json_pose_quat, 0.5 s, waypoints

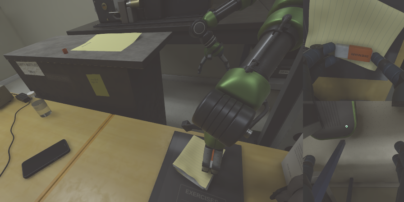R 275 -68 815, -11 -8 -99, 99 -5 -10, 126, tips 0 -75 146, 12 74 147, -12 74 147. L 234 452 805, 0 0 -100, -2 -100 0, 57, tips 0 37 145, 12 -37 147, -12 -36 146. Camera 252 729 1219, 38 -70 -60, -91 -38 -13
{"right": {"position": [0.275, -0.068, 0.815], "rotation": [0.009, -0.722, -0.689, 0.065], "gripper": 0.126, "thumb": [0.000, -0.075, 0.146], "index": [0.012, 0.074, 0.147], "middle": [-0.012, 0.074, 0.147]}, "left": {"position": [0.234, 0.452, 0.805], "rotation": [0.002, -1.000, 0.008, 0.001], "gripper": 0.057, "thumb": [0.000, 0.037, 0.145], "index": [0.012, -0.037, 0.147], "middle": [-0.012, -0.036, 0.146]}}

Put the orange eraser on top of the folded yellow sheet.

{"right": {"position": [0.275, -0.068, 0.814], "rotation": [0.009, -0.723, -0.688, 0.063]}, "left": {"position": [0.232, 0.453, 0.789], "gripper": 0.042, "thumb": [0.000, 0.031, 0.144], "index": [0.012, -0.031, 0.146], "middle": [-0.012, -0.031, 0.146]}}
